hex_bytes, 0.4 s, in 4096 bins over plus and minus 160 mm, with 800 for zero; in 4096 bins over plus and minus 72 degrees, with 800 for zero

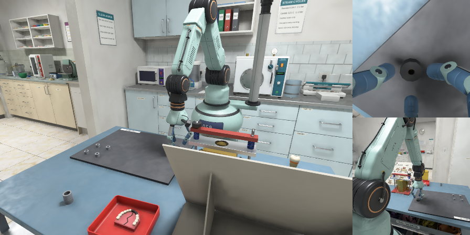R 3 356 709, -1 100 -1, -100 -1 6, 43, tips 0 -30 147, 25 15 147, -26 15 147. Base. Camera 1262, 0 32 95, 100 0 0

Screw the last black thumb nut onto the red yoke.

8077FC94D800800800B20800800800800800800800800800800800800
